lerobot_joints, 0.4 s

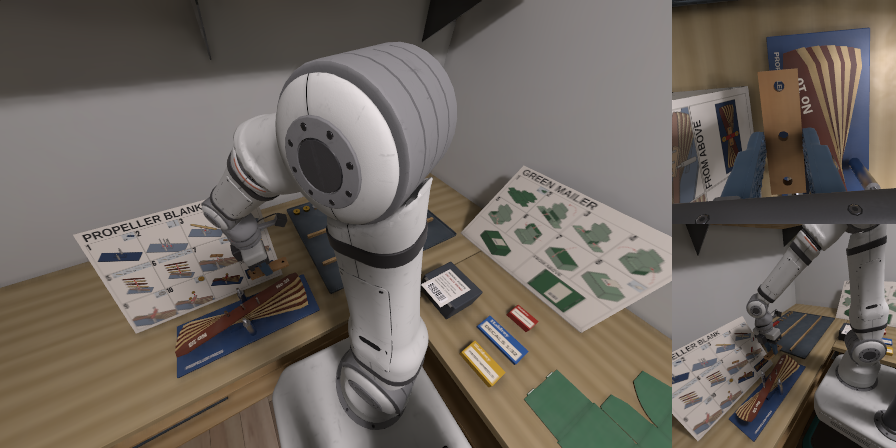R joints -29 6 127 -9 50 121, 392 152 146, 1 -12 -99, -100 -5 0, 29. Torso joints 427. Base. Camera -2 117 660, 64 -28 -71, -40 -92 0
{"j1.pos": -28.6, "j2.pos": 5.9, "j3.pos": 126.9, "j4.pos": -8.5, "j5.pos": 50.4, "j6.pos": 121.2, "grip.pos": 27, "t1.pos": 427.0, "forward.pos": 0.0, "left.pos": 0.0, "turn_left.pos": 0.0}

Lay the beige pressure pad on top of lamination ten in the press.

{"j1.pos": -43.5, "j2.pos": 7.9, "j3.pos": 126.3, "j4.pos": -6.5, "j5.pos": 50.6, "j6.pos": 134.8, "grip.pos": 0, "t1.pos": 427.0, "forward.pos": 0.2, "left.pos": 0.0, "turn_left.pos": 0.0}
